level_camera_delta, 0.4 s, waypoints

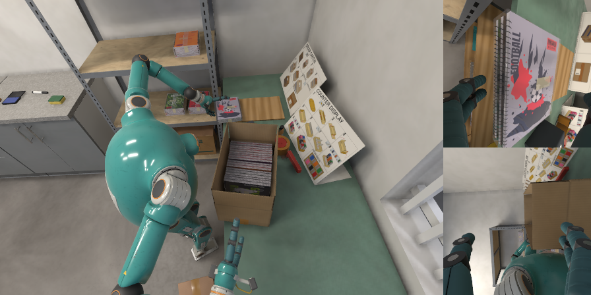R -12 673 219, 28 0 96, 0 100 0, 126, tips 0 -75 146, 12 74 146, -12 74 147. L -100 965 1108, 64 74 22, 75 -66 6, 126, tips 0 100 127, 12 -55 147, -12 -56 147. Base. Camera 1015, -7 78 63, 100 9 0

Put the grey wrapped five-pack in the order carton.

R500500500500500500499t500500500i500500500m500500500 L493514499501501490494t500482514i500503499m500504500
